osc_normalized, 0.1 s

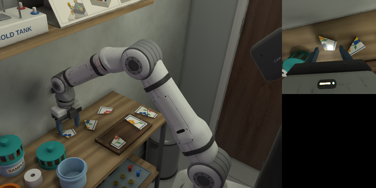R 638 -71 861, 0 1 -100, -35 -94 -1, 70. Camera 61 656 1643, 29 -78 -56, -93 -37 5

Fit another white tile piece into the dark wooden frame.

[0.002, -0.005, -0.039, -0.014, -0.001, 0.002, -0.27]
